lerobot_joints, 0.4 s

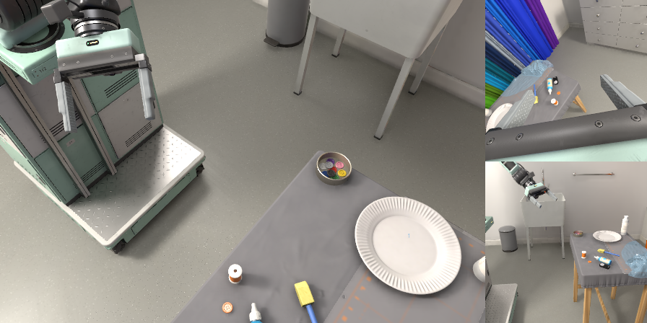R joints -5 3 -3 136 -103 36 -40, 676 -231 375, 65 -55 -53, -70 -70 -13, 110. Torso joints 666. Camera 1065 -404 809, -35 45 -82, 78 63 1
{"j1.pos": -5.2, "j2.pos": 3.5, "j3.pos": -3.0, "j4.pos": 135.7, "j5.pos": -102.6, "j6.pos": 36.1, "j7.pos": -39.8, "grip.pos": 100, "t1.pos": 665.8}

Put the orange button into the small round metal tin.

{"j1.pos": -4.8, "j2.pos": 4.4, "j3.pos": -3.3, "j4.pos": 135.4, "j5.pos": -103.8, "j6.pos": 34.8, "j7.pos": -39.7, "grip.pos": 100, "t1.pos": 665.8}
